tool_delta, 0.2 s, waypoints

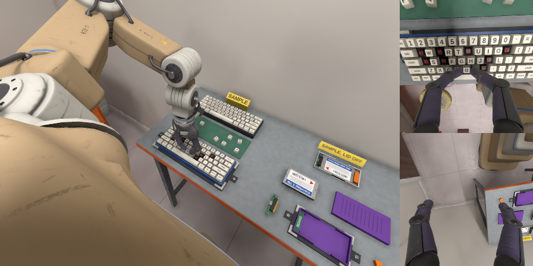R 515 350 -186, 0 100 0, -67 0 74, 126, tips 0 -74 146, 0 74 147. L -45 517 359, 0 100 0, 82 0 -57, 15, tips 0 16 146, 0 -16 147. Base. Head 48 50. Camera 570, 0 77 64, 100 0 0

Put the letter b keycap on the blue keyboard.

R500500500500500500500 L500500500500500501505t500502500i500497500 B500500500 E499500
